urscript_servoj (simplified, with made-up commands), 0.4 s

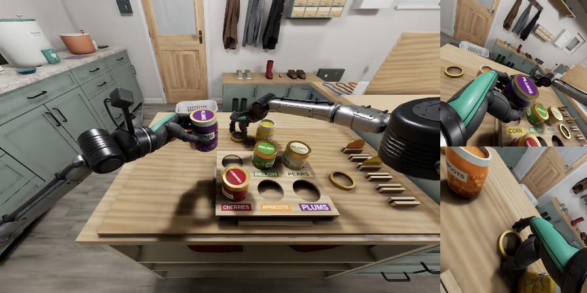R joints 105 23 -110 61 92 -39 14, 710 -83 27, 1 -1 -100, 89 46 1, 88, tips 15 -5 124, 24 99 125, 7 98 125, -10 40 66, -22 39 59. L joints 36 51 -27 133 44 -45 95, 506 46 199, 18 -91 -37, -98 -19 -1, 65, tips 14 -9 124, 21 -89 125, 4 -90 126, -13 -89 122, -27 -84 109. Torso joints 183. Base. Head 0 30. Camera 180 0 434, 75 0 -67, 0 -100 0
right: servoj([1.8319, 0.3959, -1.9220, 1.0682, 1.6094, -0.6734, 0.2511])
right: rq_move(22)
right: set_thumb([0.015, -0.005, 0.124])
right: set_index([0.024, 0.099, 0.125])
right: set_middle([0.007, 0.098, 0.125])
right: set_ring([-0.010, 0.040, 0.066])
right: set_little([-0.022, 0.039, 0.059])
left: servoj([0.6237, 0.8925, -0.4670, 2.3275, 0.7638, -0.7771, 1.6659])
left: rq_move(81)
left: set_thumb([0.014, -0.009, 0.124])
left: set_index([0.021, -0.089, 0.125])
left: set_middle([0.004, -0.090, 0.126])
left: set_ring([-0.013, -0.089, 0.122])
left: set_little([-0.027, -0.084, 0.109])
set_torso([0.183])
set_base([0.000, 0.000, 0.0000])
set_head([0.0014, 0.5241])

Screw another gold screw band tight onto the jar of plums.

right: servoj([1.8330, 0.3972, -1.9227, 1.0710, 1.6082, -0.6733, 0.2531])
right: rq_move(47)
right: set_thumb([0.015, 0.001, 0.124])
right: set_index([0.024, 0.094, 0.125])
right: set_middle([0.007, 0.093, 0.125])
right: set_ring([-0.010, 0.041, 0.066])
left: servoj([0.6237, 0.8940, -0.4656, 2.3290, 0.7648, -0.7773, 1.6667])
left: rq_move(121)
left: set_thumb([0.018, -0.041, 0.118])
left: set_index([0.021, -0.071, 0.124])
left: set_middle([0.004, -0.080, 0.124])
left: set_ring([-0.013, -0.086, 0.122])
left: set_little([-0.027, -0.085, 0.109])
set_base([0.000, 0.000, 0.0002])
